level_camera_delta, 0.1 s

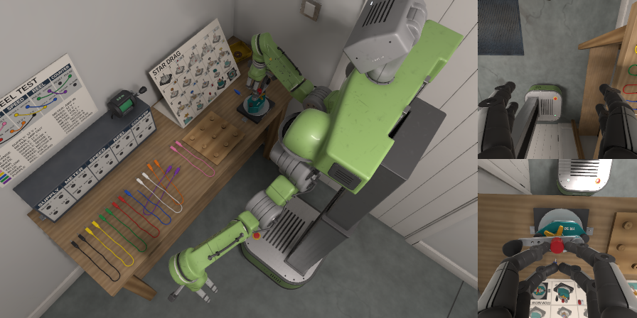R 130 1182 987, -1 100 0, -58 -1 -82, 20, tips 19 -18 147, 18 19 146, -18 9 143, -18 -6 143. L -94 1157 166, 0 100 1, -79 -1 62, 126, tips 18 74 147, 18 -74 147, -18 -74 147, -18 74 147. Base. Camera 1309, 4 88 47, 100 -4 0

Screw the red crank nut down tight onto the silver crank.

R497500493500454500506t500496499i500504499m500505500r500495500 L500500500 B500500500
